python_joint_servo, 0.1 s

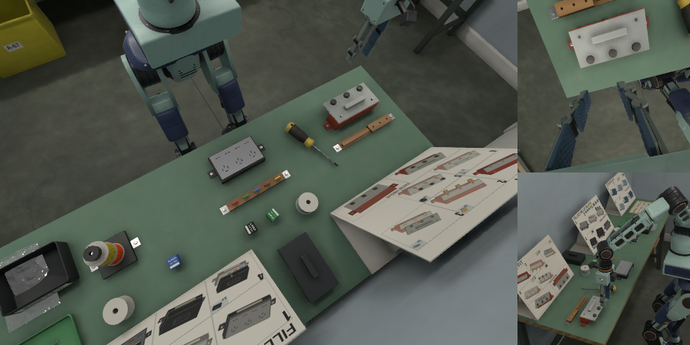R joints -86 44 -40 97 35 51 31, 314 437 163, 1 1 -100, 0 -100 -1, 50. Torso joints 373. Base. Camera 631 -132 701, -26 21 -94, 52 85 5
arm.servo_j([-1.496, 0.775, -0.701, 1.694, 0.612, 0.896, 0.542])
arm.gripper.move(0.050)
torso.move(0.373)
base.move(0.000, 0.000, 0.000)

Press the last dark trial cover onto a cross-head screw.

arm.servo_j([-1.517, 0.767, -0.715, 1.716, 0.623, 0.899, 0.537])
arm.gripper.move(0.090)
